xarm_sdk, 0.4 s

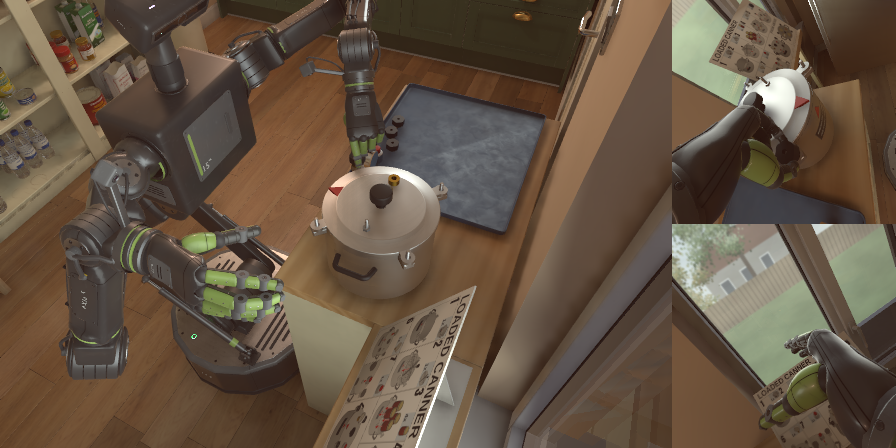R 475 -342 412, 69 68 -25, 72 -66 20, 96, tips 15 -12 123, 21 106 124, 4 106 125, -13 107 122, -28 104 102. L 397 98 194, 0 1 -100, -54 84 1, 17, tips 17 -25 124, 15 -69 125, 7 -44 64, -10 -41 57, -22 -41 51. Base. Camera 738 -608 898, -32 56 -77, 89 45 -4
right.set_servo_cartesian([475.1, -341.5, 412.2, 140.5, -71.5, 85.5])
right.set_gripper_position(850)
right.move_thumb(14.9, -12.0, 123.1)
right.move_index(21.1, 105.7, 124.2)
right.move_middle(4.0, 106.3, 125.3)
right.move_ring(-12.5, 106.7, 121.6)
right.move_little(-28.2, 104.4, 102.2)
left.set_servo_cartesian([396.6, 97.9, 193.8, 179.5, 0.5, -147.5])
left.set_gripper_position(148)
left.move_thumb(17.2, -24.9, 123.8)
left.move_index(14.7, -69.4, 125.0)
left.move_middle(6.7, -43.8, 63.6)
left.move_ring(-9.8, -41.1, 57.1)
left.move_little(-21.6, -40.9, 51.4)
base.move(0.0, 0.0, 0.0)

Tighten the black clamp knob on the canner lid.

right.set_servo_cartesian([476.0, -341.4, 411.9, 140.8, -71.5, 85.2])
left.set_servo_cartesian([398.2, 99.5, 191.8, 179.6, -0.3, -190.3])
left.set_gripper_position(18)
left.move_thumb(14.2, -40.7, 119.9)
left.move_index(17.0, -53.5, 120.9)
left.move_middle(6.7, -44.8, 62.9)
left.move_ring(-10.8, -42.8, 55.4)
left.move_little(-21.3, -40.9, 51.2)
base.move(0.0, 0.1, 0.0)
